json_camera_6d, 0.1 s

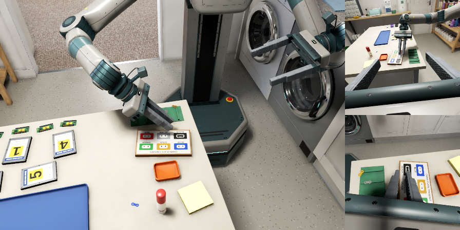R -13 28 920, 68 55 48, -9 72 -69, 17. L 278 -148 845, -94 34 8, -21 -73 65, 128. Camera 736, 1 -69 -72
{"right": {"position": [-0.013, 0.028, 0.920], "rotation": [0.724, -0.429, -0.541, -0.089, 0.719, -0.690], "gripper": 0.017}, "left": {"position": [0.278, -0.148, 0.845], "rotation": [-0.282, -0.588, -0.758, -0.208, -0.734, 0.647], "gripper": 0.128}}

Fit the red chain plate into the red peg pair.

{"right": {"position": [-0.074, 0.000, 0.943], "rotation": [0.647, -0.484, -0.589, -0.089, 0.720, -0.688], "gripper": 0.017}, "left": {"position": [0.278, -0.148, 0.845], "rotation": [-0.282, -0.589, -0.758, -0.209, -0.733, 0.647], "gripper": 0.128}}
